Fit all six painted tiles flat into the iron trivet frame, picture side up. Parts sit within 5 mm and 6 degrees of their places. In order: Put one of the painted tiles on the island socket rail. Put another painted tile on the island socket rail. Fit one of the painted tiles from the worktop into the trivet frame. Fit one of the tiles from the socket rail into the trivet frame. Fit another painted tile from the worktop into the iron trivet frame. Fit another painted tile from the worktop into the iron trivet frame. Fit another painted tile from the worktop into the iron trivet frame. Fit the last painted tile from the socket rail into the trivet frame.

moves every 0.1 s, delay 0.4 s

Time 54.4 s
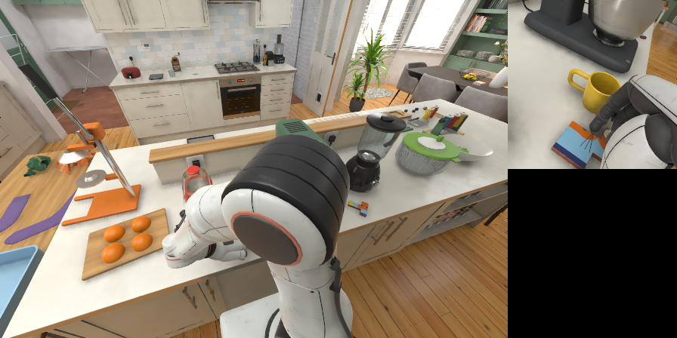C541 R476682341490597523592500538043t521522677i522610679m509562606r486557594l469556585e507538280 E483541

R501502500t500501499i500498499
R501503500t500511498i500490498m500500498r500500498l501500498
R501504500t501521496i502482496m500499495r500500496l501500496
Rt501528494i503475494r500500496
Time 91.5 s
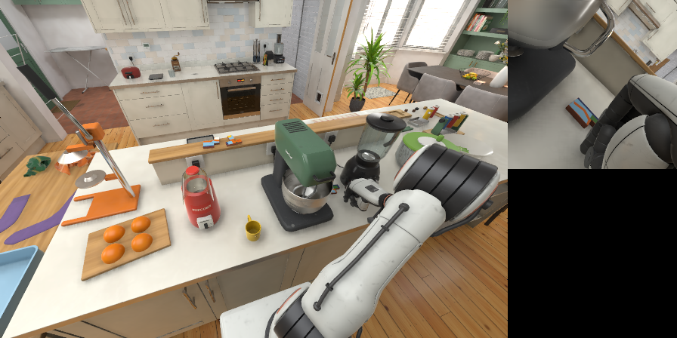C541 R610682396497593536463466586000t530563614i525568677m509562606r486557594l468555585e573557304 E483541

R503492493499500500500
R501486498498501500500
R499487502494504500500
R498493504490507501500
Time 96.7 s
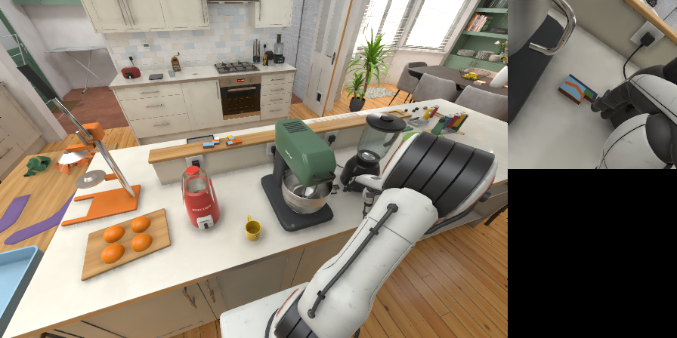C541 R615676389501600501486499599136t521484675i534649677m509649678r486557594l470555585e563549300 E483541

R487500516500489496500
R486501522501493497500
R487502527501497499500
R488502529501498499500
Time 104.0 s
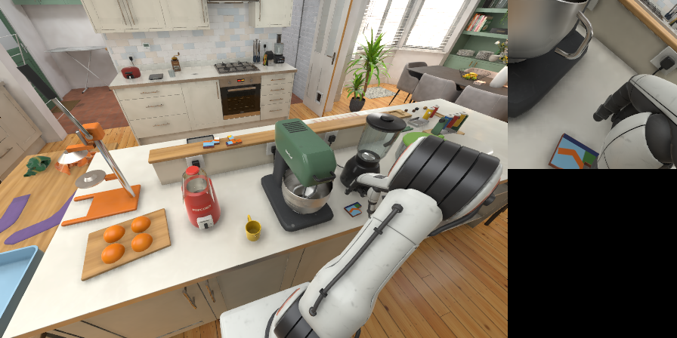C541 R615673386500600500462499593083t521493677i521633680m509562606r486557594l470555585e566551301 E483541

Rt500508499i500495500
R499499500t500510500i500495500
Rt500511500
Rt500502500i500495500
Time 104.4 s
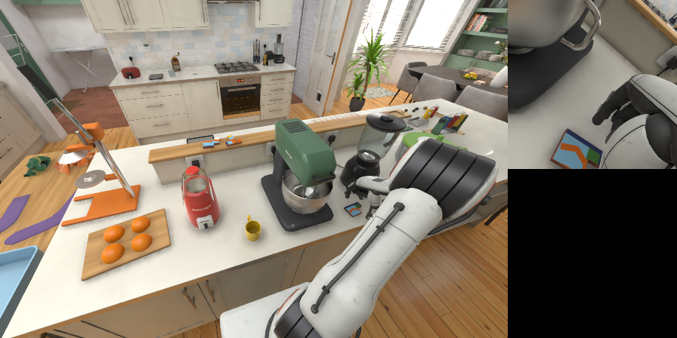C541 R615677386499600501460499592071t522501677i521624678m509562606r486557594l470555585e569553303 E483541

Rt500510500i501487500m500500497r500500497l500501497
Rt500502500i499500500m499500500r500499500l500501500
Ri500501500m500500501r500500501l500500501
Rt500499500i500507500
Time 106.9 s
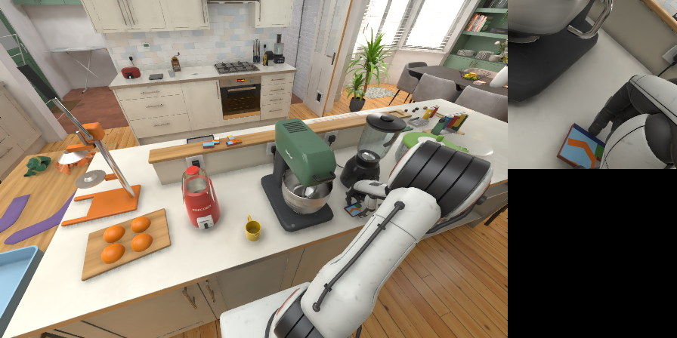C541 R615683386500600501460499592030t522531676i521602678m509562603r486557592l470556583e571556305 E483541

Rm500500496r500501496l500501497
hold
Rm500500496r499501496l500501497
hold
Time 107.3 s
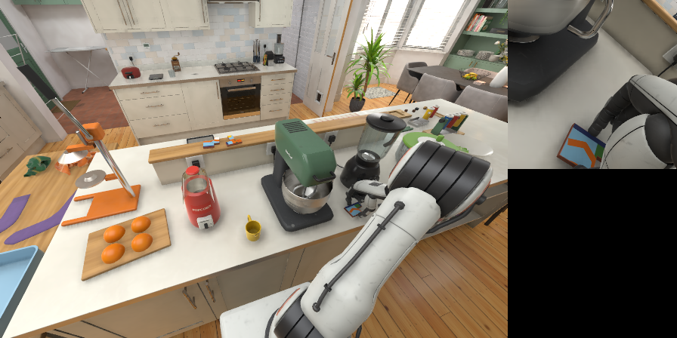C541 R615683386500600501460499592029t522531676i521601678m509562597r486557587l470557578e571556305 E483541

R499502499m500501496r499501497l500501497
R499497499
R499489499m500502498r500502498
R499479496
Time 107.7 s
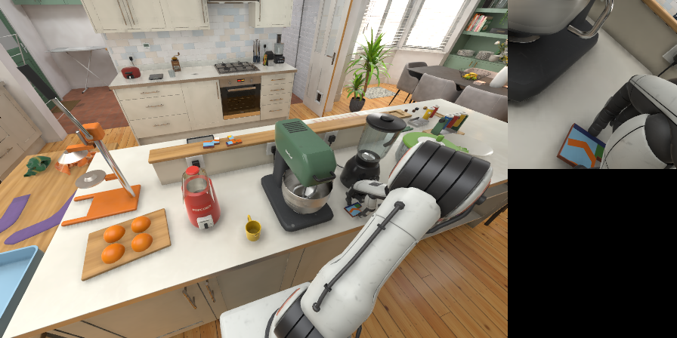C541 R615683386500600501460499592029t522531676i521601678m509562592r486558583l469559575e571556305 E483541

R499472493500501500500
R499474487500506500500
R500478482500512500500
R500479476500515500500
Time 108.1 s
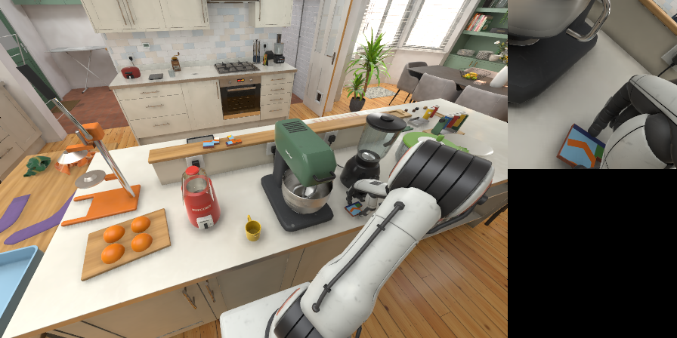C541 R615680386500600501460499592030t522531676i521601678m509564589r486560580l469559573e570555304 E483541

R500477472499516500500
R500475468499518500500
R500475468499517500500
R500476469499517500500
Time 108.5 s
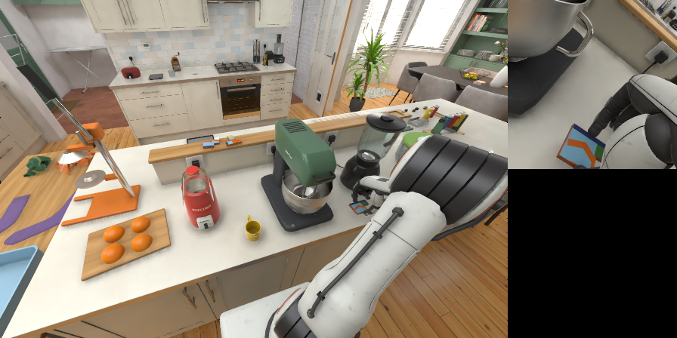C541 R615670380500600501471499596030t522531676i521601678m509564589r486560580l469559573e564548297 E483541

R500479473499517501500
R500480474499517501500
R500480475499515500500
R500483479499512500500
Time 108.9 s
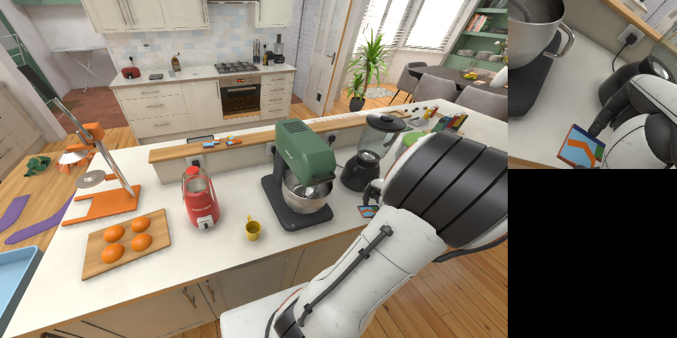C541 R616660367500600501497499600030t522531676i521601678m509564589r486560580l469559573e552540285 E483541

R499489486499508500500t501525495r500501499
R500494493499504500500
R500498498
hold
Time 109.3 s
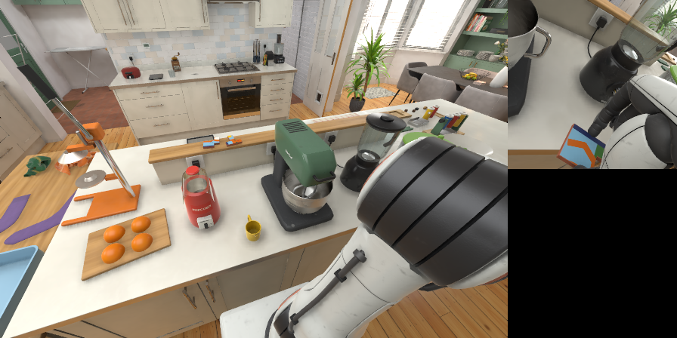C541 R616651356500600501522499598030t522531676i521601678m509564589r486560580l469559573e539536276 E483541

R499500500
hold
hold
hold
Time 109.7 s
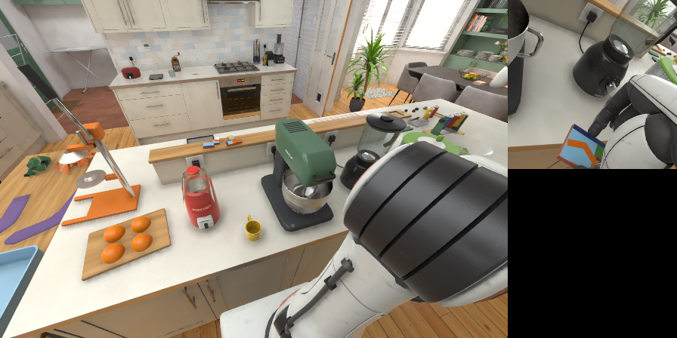C541 R616649353500600501527499596030t521531677i521601678m509564589r486561579l469559572e534536273 E483541

R499500501
hold
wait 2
B499502500
B497507498
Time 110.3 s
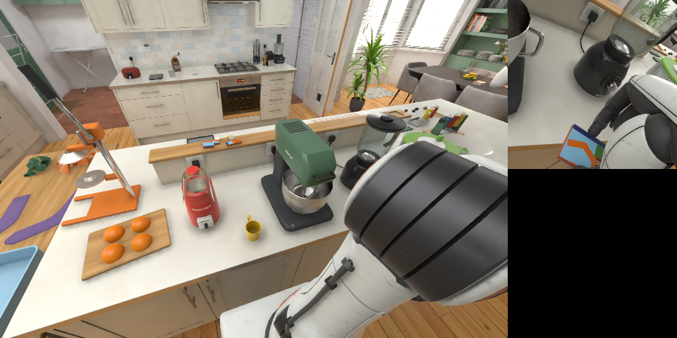C541 R616649353500600500527500596030t521531677i521601678m509564589r486561579l469559572e534536273 E483541

B494514496
B491523494
B487530493
B484537491
B482543489
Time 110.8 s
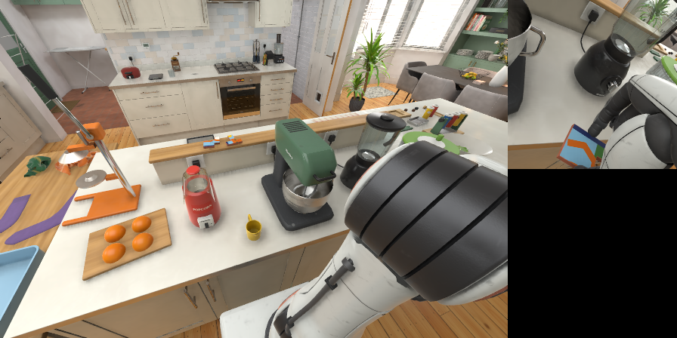C541 R616650353499600500527500596030t521531677i521601678m509564589r486561579l469559572e535536273 E483541

B480548488
B478553487
B476558485
B476560484
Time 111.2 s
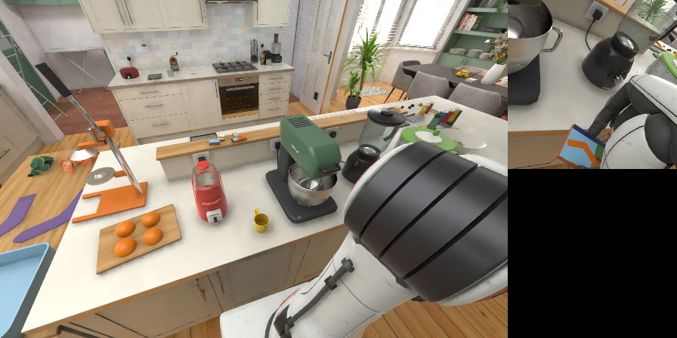C541 R616649353499600500527500596030t521531677i521601678m509564589r486561579l469559572e536536274 E483541

B475562484
B474564484
B473565484
B473564484
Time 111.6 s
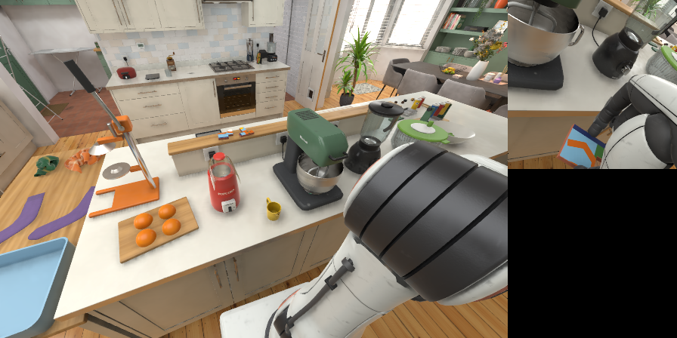C541 R616649353499600500527500596030t521531677i521601678m509564589r486561579l469559572e537536275 E483541

B474563484
B475562484
B476558485
B478554486
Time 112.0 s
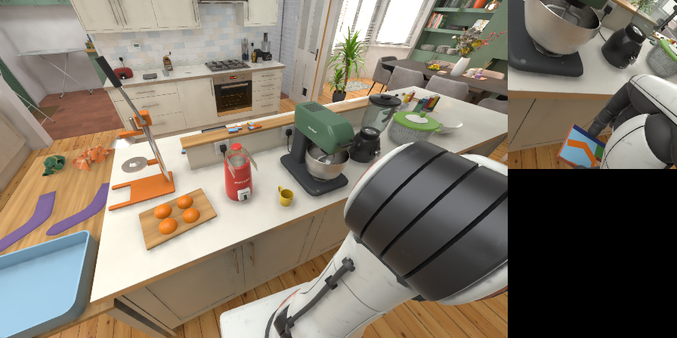C541 R616649353500600500527500596030t521531677i521601678m509564589r486561579l469559572e537536276 E483541

B480549488
B482543489
R500500500499500500500 B484536491
B487530492
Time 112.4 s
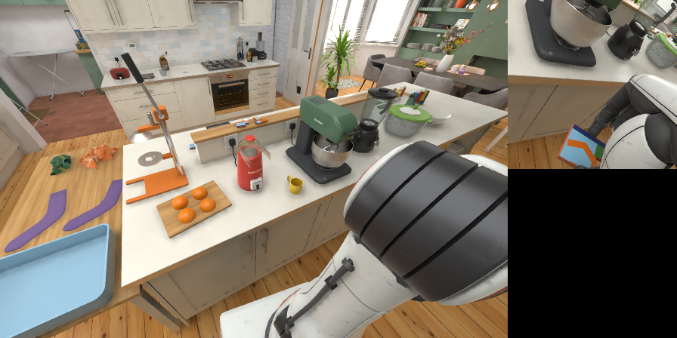C541 R616649353500600501527500596030t521531677i521601678m509564589r486561579l469559572e537536275 E483541

B490524494
B494516496
B497508498
B499503499
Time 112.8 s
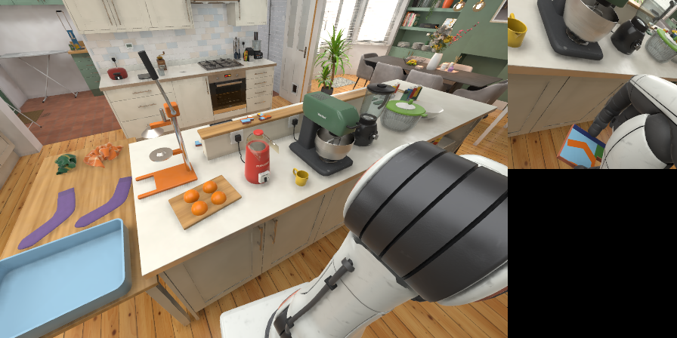C541 R616649353500600500527500596030t521531677i521601678m509564589r486561579l469559572e536536274 E483541

R501500501 B498503499
B496507498
B494512497
B493516497
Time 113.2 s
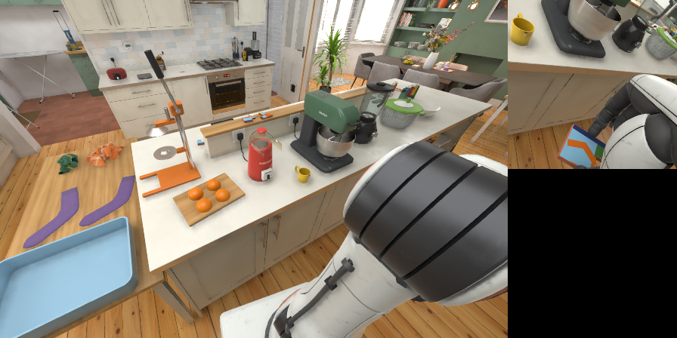C541 R616649353500600500527500596030t521531677i521601678m509564589r486561579l469559572e535535273 E483541

B491519496
B489523494
B487527493
B486530493
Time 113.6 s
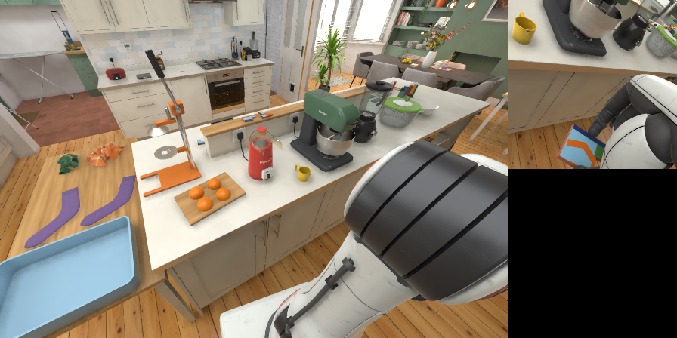C541 R616649353499600500527501596030t521531677i521601678m509564589r486561579l469559572e535536274 E483541

B485533492
B483537491
B481540490
B480543489
